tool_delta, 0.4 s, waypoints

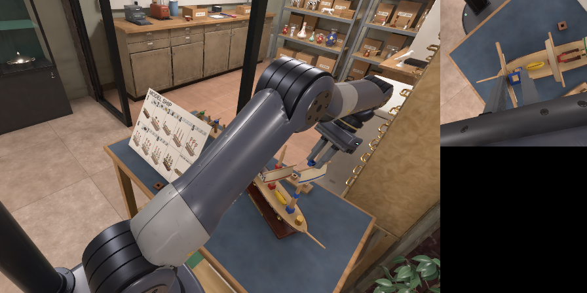R 308 426 500, -38 91 -15, -39 -1 92, 23. Base. Camera 1506, 5 62 78, 100 -8 0

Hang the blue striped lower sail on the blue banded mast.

R506500510499500501477 B500500500
